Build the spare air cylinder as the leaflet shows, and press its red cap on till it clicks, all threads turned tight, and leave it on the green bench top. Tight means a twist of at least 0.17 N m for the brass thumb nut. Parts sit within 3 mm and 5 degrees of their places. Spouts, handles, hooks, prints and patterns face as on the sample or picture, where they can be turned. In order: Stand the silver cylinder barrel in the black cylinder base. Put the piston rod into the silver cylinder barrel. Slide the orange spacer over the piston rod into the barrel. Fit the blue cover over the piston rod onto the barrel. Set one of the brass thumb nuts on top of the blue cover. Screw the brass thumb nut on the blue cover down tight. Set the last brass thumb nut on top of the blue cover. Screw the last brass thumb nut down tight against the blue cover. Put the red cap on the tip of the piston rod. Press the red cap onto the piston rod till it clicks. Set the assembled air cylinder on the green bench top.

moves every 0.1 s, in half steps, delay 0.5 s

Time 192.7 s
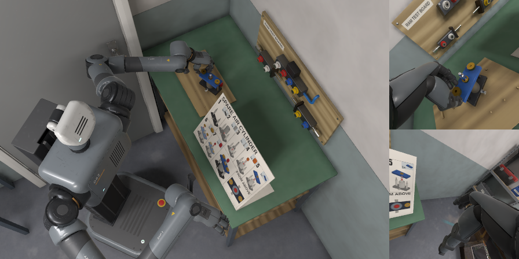C566 R500860327500600500591500459096t517487622i529606624m506607625r482607621e428816261 L495906509500600500408500462029t517476624i526431625m506431625r487460566e387844477

L501504502501394502500t500496500i500504500m500504500
L501502502501426502500t500494500i499506500m500505500
L500502500501464502500m500505500
L500500500501494502500t500496499i500503499m500502499
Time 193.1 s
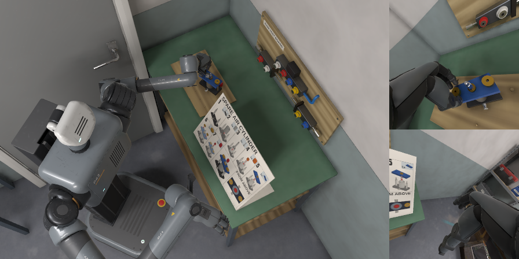C566 R501860327500600500591500459096t517487622i529606624m506607625r482607621e428816261 L496906509500600499465499406029t517476624i526431625m506431625r487460567e397865463

L499500498498520501500t501490497i500505498m500505498r500500498
L497500500498562501500t501486496i500506498m500507497r500500497e430478523
L497500500500596500500t501486496m500508497
L494500499500612500500t501483494i500506498m500509496r500500497e386444537
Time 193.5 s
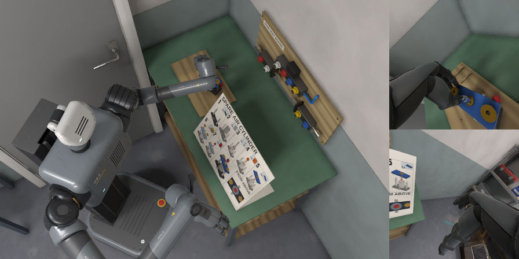C566 R501861327500600500591500459096t517487622i529606624m506607625r482607621e428816261 L497906509501600500529500404021t517472624i525435625m506434625r487460567e418875456

L493500500500616500500r500500497
L494500502499616498500t500483495i499507498m500510497r500500497
L497498502500612497500t500485495r500500497e434400562
L497498502500604497500r500500497
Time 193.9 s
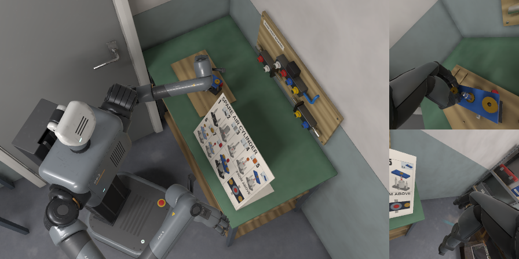C566 R501861327500600501591500459096t517487622i529606624m506607625r482607621e428816261 L497907509499600500500500400016t518469623i525439624m506435624r487460565e413873458

L498498504499594498500t500486496i500505499m500508497
L498498504499574498500t500493498i500502499m500504498r500500499e508418553
L501498504500548497500t500501500i500500499m500500499r500500502e511468522
Li500499500m500499500e505512497
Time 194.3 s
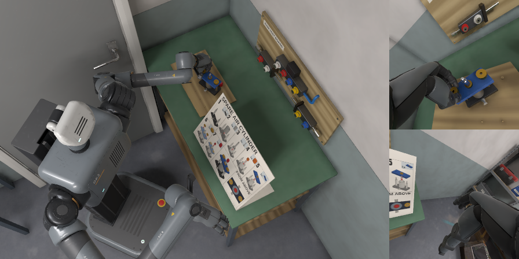C566 R500860327500600501591500459096t517487622i529606624m506607625r482607621e428816261 L496907509499600500425499434015t518469623i525439624m506436624r487460561e392860467

L502496499500496500500t500501500i500498500m500498500e498538480
L500496500498462501500t499501499i500498500m500497500e492560461
L502498499498428501500t500502500i500497500m500496500
L502500499500406500500t500503500i500497500
